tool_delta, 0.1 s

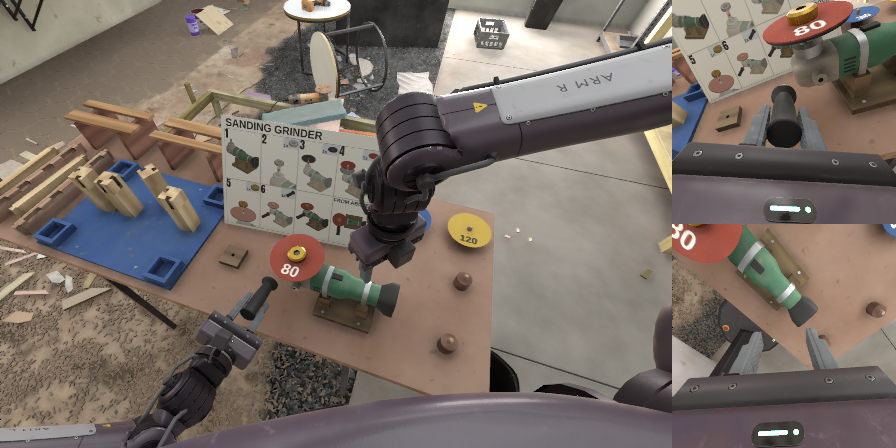R 79 473 259, 1 100 0, 85 -1 52, 52. L -173 621 251, 30 34 89, 82 37 -42, 33. Base. Camera 722, 0 80 60, 100 0 0

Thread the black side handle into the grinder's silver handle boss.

R500500500 L515539474507517500467 B500500500
